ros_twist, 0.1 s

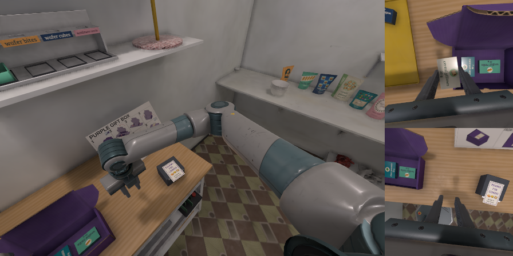R 470 121 230, 12 7 -99, 50 -87 0, 34. L 329 504 129, 17 13 -98, 60 -80 0, 54. Base. Camera 133 -21 818, 71 -22 -67, -30 -96 0

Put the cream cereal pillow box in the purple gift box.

right_twist: {linear: {x: 0.005, y: 0.001, z: -0.002}, angular: {x: 0.00, y: 0.00, z: 0.00}}
right_gripper: {position: 0.034}
left_twist: {linear: {x: 0.170, y: -0.278, z: -0.011}, angular: {x: 0.02, y: 0.00, z: -0.19}}
left_gripper: {position: 0.052}
cmd_vel: {linear: {x: 0.000, y: 0.000}, angular: {z: 0.00}}
